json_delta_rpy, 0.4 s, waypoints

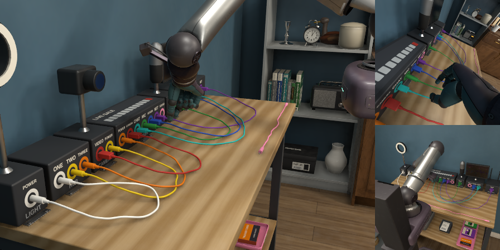R 571 73 888, 29 -2 -96, -1 -100 2, 15, tips 15 26 125, 15 68 125, 6 43 74, -10 40 66, -22 39 60. Base. Camera 184 998 1196, 33 -89 -32, -94 -35 0

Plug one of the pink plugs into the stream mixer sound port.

{"arm": {"position": {"x": -0.1, "y": -0.2, "z": 0.0}, "rotation": {"roll": 0.0, "pitch": 0.1, "yaw": 0.0}, "grip": 0.72, "thumb": {"thumb_x": 0.0, "thumb_y": -37.4, "thumb_z": -1.3}, "index": {"index_x": 0.1, "index_y": 37.5, "index_z": -1.5}, "middle": {"middle_x": -0.4, "middle_y": 0.3, "middle_z": -0.2}, "ring": {"ring_x": 0.0, "ring_y": 0.0, "ring_z": 0.1}, "little": {"little_x": 0.5, "little_y": 0.2, "little_z": -0.2}}, "base": {"forward": 0.3, "left": 0.0, "turn_left": 0.0}}
